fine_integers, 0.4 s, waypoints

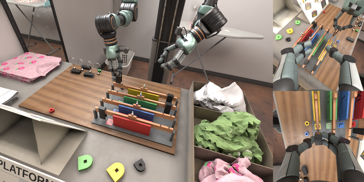R 549 -148 989, 3 24 -97, 100 0 3, 13, tips 0 -15 145, 12 15 147, -12 14 146. L 573 67 1106, 35 -61 -71, -87 -50 0, 36, tips 0 27 145, 12 -26 146, -12 -26 146. Base. Camera 1124 99 1397, -74 -19 -64, -30 95 6
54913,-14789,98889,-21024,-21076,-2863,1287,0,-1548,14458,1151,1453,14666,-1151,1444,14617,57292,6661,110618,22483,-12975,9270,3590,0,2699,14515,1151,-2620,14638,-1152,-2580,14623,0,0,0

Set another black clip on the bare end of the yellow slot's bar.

54964,-14655,98497,-20987,-21045,-3026,0,0,644,13313,1152,-451,13814,-1151,-276,13847,57287,6700,110626,22477,-12969,9278,3632,0,2706,14514,1151,-2625,14638,-1151,-2595,14619,2,4,3
